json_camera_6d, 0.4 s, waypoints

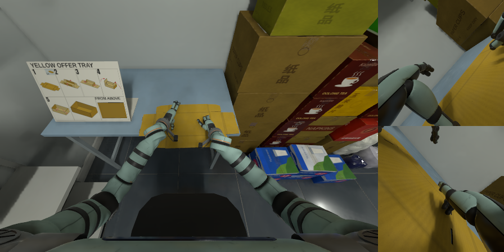R 94 10 700, -5 18 98, -12 -98 18, 0, tips 54 80 67, 19 68 88, 4 69 93. L -71 -53 684, 18 1 98, -25 97 4, 81, tips 14 32 89, 18 -110 90, 3 -111 91. Base. Head 0 49. Camera 1371, 0 -57 -82
{"right": {"position": [0.094, 0.010, 0.700], "rotation": [-0.991, 0.111, -0.075, -0.122, -0.977, 0.176], "gripper": 0.000, "thumb": [0.054, 0.080, 0.067], "index": [0.019, 0.068, 0.088], "middle": [0.004, 0.069, 0.093]}, "left": {"position": [-0.071, -0.053, 0.684], "rotation": [0.951, 0.253, -0.176, -0.250, 0.968, 0.039], "gripper": 0.081, "thumb": [0.014, 0.032, 0.089], "index": [0.018, -0.110, 0.090], "middle": [0.003, -0.111, 0.091]}, "base": [0.000, 0.000, 0.000], "head": [0.002, 0.850]}

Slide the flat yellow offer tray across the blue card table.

{"right": {"position": [0.096, 0.025, 0.694], "rotation": [-0.990, 0.116, -0.085, -0.130, -0.975, 0.181], "gripper": 0.000, "thumb": [0.054, 0.080, 0.067], "index": [0.019, 0.068, 0.088], "middle": [0.004, 0.068, 0.094]}, "left": {"position": [-0.070, -0.044, 0.679], "rotation": [0.952, 0.249, -0.177, -0.245, 0.968, 0.045], "gripper": 0.081, "thumb": [0.012, 0.034, 0.087], "index": [0.018, -0.110, 0.089], "middle": [0.003, -0.111, 0.091]}, "base": [0.000, 0.000, 0.000], "head": [0.002, 0.850]}
